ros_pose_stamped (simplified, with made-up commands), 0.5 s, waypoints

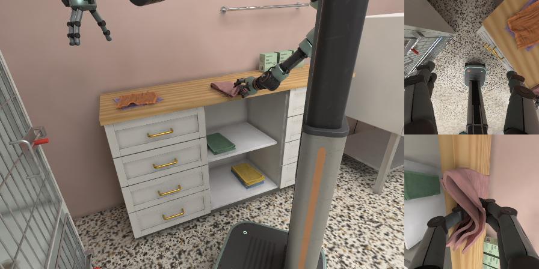R 280 -456 908, 77 -54 -34, 27 -21 94, 8, tips 0 -12 147, 12 14 148, -12 14 147. L 639 92 1219, 0 0 -100, 0 -100 0, 126, tips 0 75 145, 12 -74 147, -12 -74 147. Camera -54 730 1249, 39 -81 -44, -91 -40 -7
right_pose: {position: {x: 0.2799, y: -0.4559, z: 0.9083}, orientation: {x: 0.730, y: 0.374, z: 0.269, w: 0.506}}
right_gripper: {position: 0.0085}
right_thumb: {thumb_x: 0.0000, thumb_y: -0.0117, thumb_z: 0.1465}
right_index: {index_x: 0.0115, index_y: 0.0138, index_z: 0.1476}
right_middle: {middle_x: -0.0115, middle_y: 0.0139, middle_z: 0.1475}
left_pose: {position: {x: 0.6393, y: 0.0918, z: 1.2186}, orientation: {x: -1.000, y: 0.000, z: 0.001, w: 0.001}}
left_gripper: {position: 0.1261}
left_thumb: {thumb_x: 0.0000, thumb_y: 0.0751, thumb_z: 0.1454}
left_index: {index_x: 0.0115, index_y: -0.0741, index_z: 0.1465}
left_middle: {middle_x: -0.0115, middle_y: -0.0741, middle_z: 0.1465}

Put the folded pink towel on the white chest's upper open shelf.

right_pose: {position: {x: 0.2814, y: -0.4581, z: 0.9251}, orientation: {x: 0.735, y: 0.376, z: 0.266, w: 0.498}}
right_gripper: {position: 0.0000}
right_thumb: {thumb_x: 0.0000, thumb_y: -0.0097, thumb_z: 0.1455}
right_index: {index_x: 0.0115, index_y: 0.0019, index_z: 0.1470}
right_middle: {middle_x: -0.0115, middle_y: 0.0034, middle_z: 0.1468}
left_pose: {position: {x: 0.6392, y: 0.0917, z: 1.2188}, orientation: {x: -1.000, y: 0.000, z: 0.000, w: 0.000}}
